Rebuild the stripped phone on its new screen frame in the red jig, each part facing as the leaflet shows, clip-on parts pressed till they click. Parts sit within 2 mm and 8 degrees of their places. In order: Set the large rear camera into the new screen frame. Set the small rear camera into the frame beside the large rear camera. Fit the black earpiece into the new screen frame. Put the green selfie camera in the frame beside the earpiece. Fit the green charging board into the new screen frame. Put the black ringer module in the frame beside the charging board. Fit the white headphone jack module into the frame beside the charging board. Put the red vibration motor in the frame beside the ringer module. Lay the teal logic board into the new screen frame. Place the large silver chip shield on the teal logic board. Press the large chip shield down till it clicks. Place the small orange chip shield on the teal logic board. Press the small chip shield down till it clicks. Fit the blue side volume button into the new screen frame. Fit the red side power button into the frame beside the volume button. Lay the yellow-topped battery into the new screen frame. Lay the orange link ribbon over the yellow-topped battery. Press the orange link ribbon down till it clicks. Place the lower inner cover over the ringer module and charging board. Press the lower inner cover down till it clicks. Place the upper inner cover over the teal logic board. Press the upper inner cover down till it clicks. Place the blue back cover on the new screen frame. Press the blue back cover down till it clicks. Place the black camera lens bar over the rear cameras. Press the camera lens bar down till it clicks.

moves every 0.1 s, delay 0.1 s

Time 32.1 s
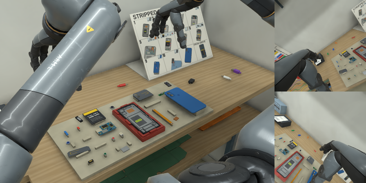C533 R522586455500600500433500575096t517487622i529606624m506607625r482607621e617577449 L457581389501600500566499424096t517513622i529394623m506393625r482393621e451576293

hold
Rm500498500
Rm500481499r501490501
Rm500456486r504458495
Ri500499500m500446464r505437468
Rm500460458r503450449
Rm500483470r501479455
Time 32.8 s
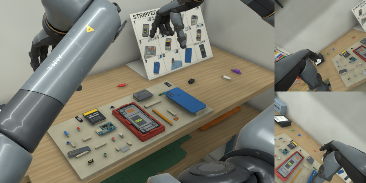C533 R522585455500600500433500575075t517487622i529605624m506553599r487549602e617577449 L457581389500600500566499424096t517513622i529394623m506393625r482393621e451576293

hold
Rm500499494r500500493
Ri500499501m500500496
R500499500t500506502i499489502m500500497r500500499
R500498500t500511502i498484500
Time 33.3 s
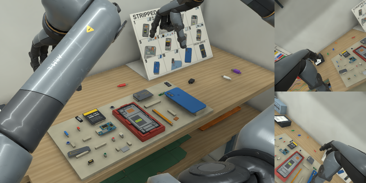C533 R522585455500600500433500575070t517487622i529604624m506544576r487540567e617577449 L457581389500600500566499424096t517513622i529394623m506393625r482393621e451576293

R500497500t500512501i499487498
Rt500511499i499490492
Rt500510494i499489486
Rt500512486i499489487
Rt500511485i499490492
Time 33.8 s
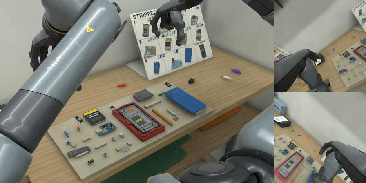C533 R522585455500600500433500575038t517507620i527579613m506544575r487540567e617577449 L457581390500600500566499424096t517513622i529394623m506393625r482393621e451576293

Rt500510490i499490498
Rt500510496i499489500
R500499500t500511499i499495500 L500498500
R500493500t500510500i499495500e500493500 L500493500e500493500
R500485499t500508500e500485500 L500486500e500485499
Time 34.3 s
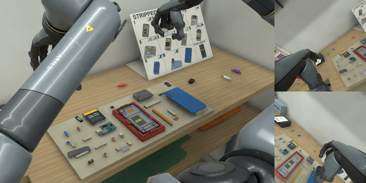C533 R522584455500600500433501575014t517524608i526566609m506544575r487540567e617577449 L457580390501600500566499424096t517513622i529394623m506393625r482393621e451576294

R501479499t500499499i499494498m500500499r500500499e500479500 L501478499e500479500
R501474499t500495500i500499500m500499500e499477500 L501474499e500477502
R501477500t500501500m500499500e499480500 L500478500e500480502
R500482500t500503500m500500501e499483500 L500481500e499483500
R499482500t500504500m500501500r500500501e500481500 L500481500e500481500
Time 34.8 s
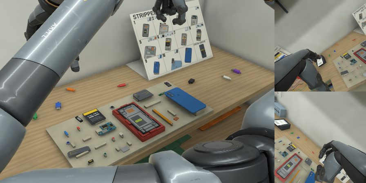C533 R522572454500600500433500575009t517527608i525562609m506543575r487540566e617566449 L457569389500600500566499425096t517513622i529394623m506393625r482393621e451566294

R500480500t501506497i500493496m500500499r500500499e500479500 L500480500e500480500
R501479500t500501500i500501500m500500499r500500501e500480500 L500480500e500480500
R500481499i500502501e500481500 L501481500e500480500
R500484500m500500501r500500501e501481500 L500483500e500481498
R500489500e502485500 L500488500e500485497
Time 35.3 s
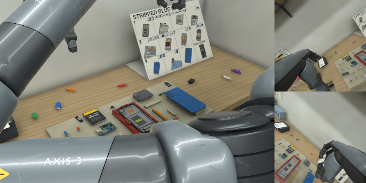C533 R522562454500600500433500575006t517530607i525562609m506544574r487540567e617556449 L457558389500600500566499424096t517513622i529394623m506393625r482393621e451555294

Re501494500 Le500494498
R500499500
hold
hold
hold
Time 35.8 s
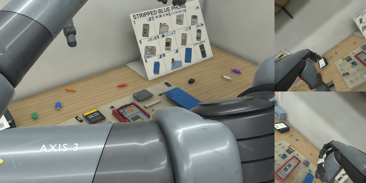C533 R522560455500600500433500575007t517530608i525563609m506544575r487540567e617552449 L457556390501600500566499424096t517513622i529394623m506393625r482393621e451551293

B500500502
B502500511
B505500527
R498500500 L498500499 B507500544
R495501499 B509501557
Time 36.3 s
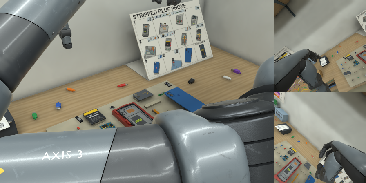C533 R516560453500600500430500571007t517530608i525563609m506544575r487540567e612552451 L454555384500600500569500428096t517513622i529394623m506393625r482393621e451551290

B511501565
L498500497 B512501568
B512501567
B511501562
B509500552
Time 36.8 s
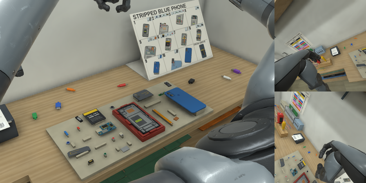C533 R480560437500600500414501552007t517530608i525563609m506544575r487540567e576552459 L437556355501600500585499447096t517513622i529394623m506393625r482393621e459551264

L501500501 B507500539
B504500524
R502499501 L502499502
R504499502
hold
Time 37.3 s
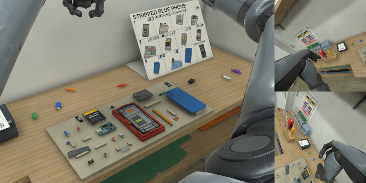C533 R467560427501600500409501542007t517530608i525563609m506544575r487540567e557552460 L433556342501600500590499456096t517513622i529394623m506393625r482393621e466551251

R501500501
L499500500
hold
hold
hold
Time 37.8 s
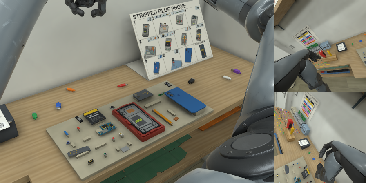C533 R468560428500600500410501543007t517530608i525563609m506544575r487540567e558552460 L433556343501600500590499456096t517513622i529394623m506393625r482393621e465551252

hold
hold
R500501498499499500500
R499502495498498500500
R500503491496497500500
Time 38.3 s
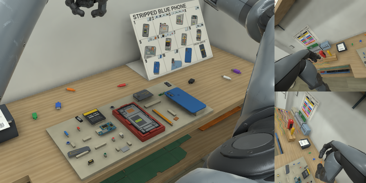C533 R468560428500600499409501542007t517530608i525563609m506544575r487540567e558552460 L434556343501600500590499456096t517513622i529394623m506393625r482393621e465551252

R501504487493496501500e504501501
R501505484490496501500e505501502
R501505480487495501500e505503501
R502504475485493501500e505505501
R503503472482493501500e506506501
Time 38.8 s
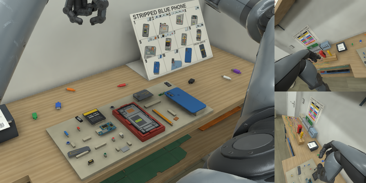C533 R468562418500598481406506533007t517530608i525563609m506544575r487540567e559554460 L434556343501600500590499456096t517513622i529394623m506393625r482393621e465551252

R504501470479494501500e507507501
R505496467476494501500e510506502
R506491467473495501500e509506501
R506486468470496501500e510507501
R505480471467498500500e511508501
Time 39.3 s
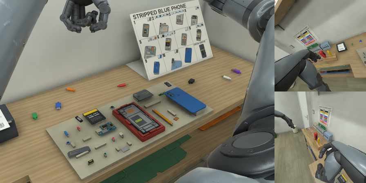C533 R471559399502581442403515518007t517530608i525563609m506544575r487540567e563557461 L434556343501600500590499456096t517513622i529394623m506393625r482393621e465551252

R503474476465500499500e511508501
R501469483462503498500e514509501
R497465492460506497500e516510501
R492462504458509495500e514509500
R486463517457512493500e514508500
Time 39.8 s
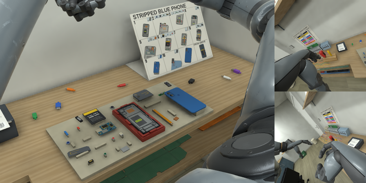C533 R471541389499526403404527508007t517530608i525563609m506544575r487540567e570561461 L434556343501600500590499456096t517513622i529394623m506393625r482393621e465551252

R480467530456515491500e515507500
R475473543455517489500e513509499
R470480555454520487500e512508499
R466487564453521485500e506509499
R463497570452522483500e498513498
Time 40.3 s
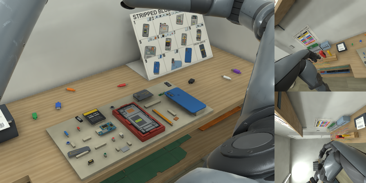C533 R456523411467450420414551504007t517530608i525563609m506544575r487540567e577564461 L434556343501600500590499456096t517513622i529394623m506393625r482393621e465551252

R462511573451522481500e495513498
R464528571451521479500
R467546564452519476500
R473560554454517473500e489515496
R480574539456515470500e490514496
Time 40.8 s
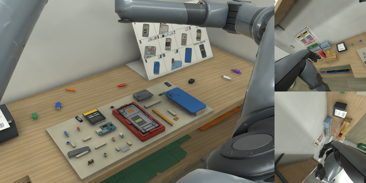C533 R436536452424434500437573473007t517530608i525563609m506544575r487540567e574571460 L434556343501600500590499456096t517513622i529394623m506393625r482393621e465551252

R488585521458512468500e490512496
R496588507460510467500e490512496
R505589496461509466500e491511496
R515589492460510465500e493510496
R527589498456515464500e496510496
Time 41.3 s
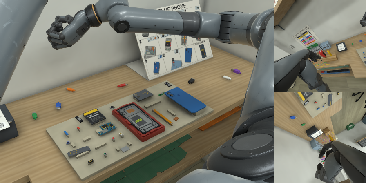C533 R432586460410508542471562427007t517530608i525563609m506544575r487540567e569578458 L434556343501600500590499456096t517513622i529394623m506393625r482393621e465551252

R536583507455522466500
R539569515459527471500
R537554519465528475500
R535543518470527479500
R533536515475525481500
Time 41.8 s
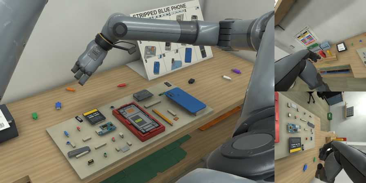C533 R453627465454581536454514412007t517530608i525563609m506544575r487540567e570583456 L434556343501600500590499456096t517513622i529394623m506393625r482393621e465551252

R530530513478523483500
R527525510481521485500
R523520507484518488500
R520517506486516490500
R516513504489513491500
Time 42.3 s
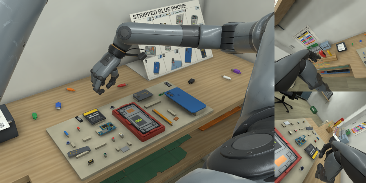C533 R469643470490599512425500434007t517530608i525563609m506544575r487540567e573585455 L434556343501600500590499456096t517513622i529394623m506393625r482393621e465551252

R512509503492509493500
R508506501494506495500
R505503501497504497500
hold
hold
